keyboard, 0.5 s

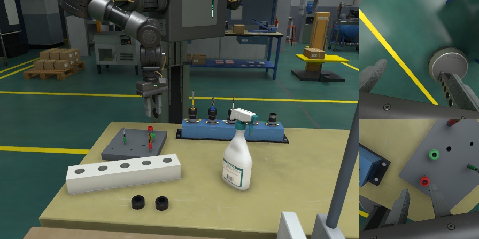R -96 384 967, 0 100 0, -75 0 -66, 34. L 648 61 1520, 0 100 0, -79 0 -61, 110. Base. Camera 503, 0 39 92, 100 0 0

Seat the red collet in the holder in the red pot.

R> a12 f24 s1 q17
